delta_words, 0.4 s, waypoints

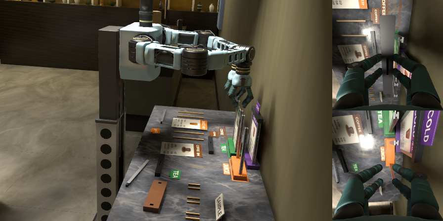R 346 463 1431, 4 100 0, 99 -4 -13, 20, tips 18 -18 131, 19 18 131, -19 18 131, -19 -18 131. L 369 501 1665, 0 100 0, 99 0 -11, 17, tips 18 16 130, 19 -17 131, -19 -17 131, -19 17 131. Base. Camera 782, 2 34 94, 100 -5 0

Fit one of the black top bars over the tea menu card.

R right 0 close 1t500501500i500500500m500500500r500500500 L right 28 down 8 near 29 cw 1 close 15t500478489i500536477m500536477r500465479
